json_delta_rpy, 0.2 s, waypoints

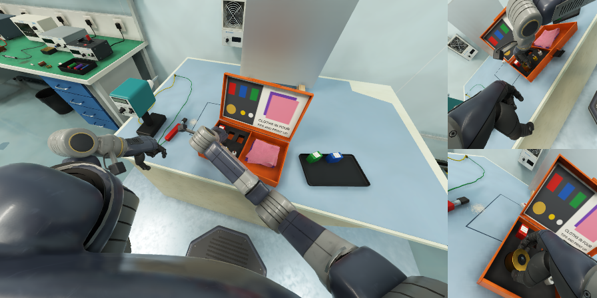R 496 184 59, 9 11 -99, 99 -15 8, 42, tips 15 17 124, 24 74 125, 6 75 125, -10 42 56, -22 42 50. L 298 339 142, 0 0 -100, -90 43 0, 33, tips 15 -14 124, 15 -80 126, 7 -44 74, -10 -40 66, -22 -39 59. Base. Camera 101 21 616, 55 16 -82, 28 -96 0

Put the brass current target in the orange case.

{"right": {"position": {"x": 1.8, "y": 1.6, "z": -5.7}, "rotation": {"roll": -2.2, "pitch": 2.0, "yaw": 0.0}, "grip": 0.29, "thumb": {"thumb_x": 2.1, "thumb_y": 29.9, "thumb_z": -8.1}, "index": {"index_x": -2.1, "index_y": -15.5, "index_z": -3.8}, "middle": {"middle_x": -0.3, "middle_y": -15.7, "middle_z": -5.0}, "ring": {"ring_x": -0.5, "ring_y": -0.6, "ring_z": 0.7}, "little": {"little_x": 0.7, "little_y": -0.8, "little_z": 0.3}}, "left": {"position": {"x": 0.0, "y": 0.1, "z": 0.0}, "thumb": {"thumb_x": -0.1, "thumb_y": -0.2, "thumb_z": 0.0}, "middle": {"middle_x": 0.0, "middle_y": 0.7, "middle_z": -0.7}, "ring": {"ring_x": 0.0, "ring_y": 0.1, "ring_z": 0.0}, "little": {"little_x": 0.2, "little_y": 0.0, "little_z": 0.0}}, "base": {"forward": 0.0, "left": -0.1, "turn_left": 0.0}}
